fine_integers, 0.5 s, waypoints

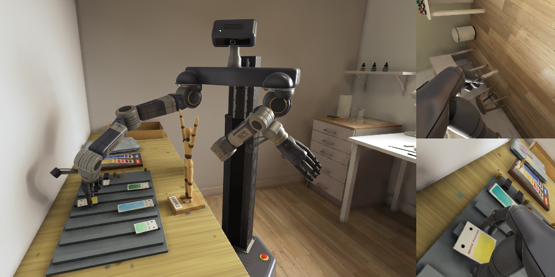R 544 -383 27, -2 -3 -100, -61 -79 3, 56, tips 15 11 124, 24 82 126, 6 83 126, -10 41 66, -22 39 60. L 200 341 185, -70 29 -65, -58 -76 29, 96, tips 15 12 123, 21 -106 124, 4 -106 125, -13 -107 122, -28 -104 102. Base. Camera 1119 432 533, -86 -44 -27, -46 89 1
54442,-38301,2682,29449,-9981,-134,5631,1491,1129,12443,2395,8235,12572,598,8285,12556,-1012,4051,6623,-2168,3920,5985,19964,34130,18543,26385,-10877,-13118,9600,1504,1201,12308,2110,-10568,12423,401,-10621,12529,-1255,-10689,12155,-2815,-10437,10222,0,0,0

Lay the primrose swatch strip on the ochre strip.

54528,-38293,2441,29449,-9970,-111,4774,1491,1629,12443,2395,7835,12572,598,7785,12556,-1047,4061,6565,-2133,3844,5928,19976,34154,18530,26361,-10879,-13128,9600,1504,1201,12308,2110,-10568,12423,401,-10621,12529,-1255,-10689,12155,-2815,-10437,10222,2,3,-3
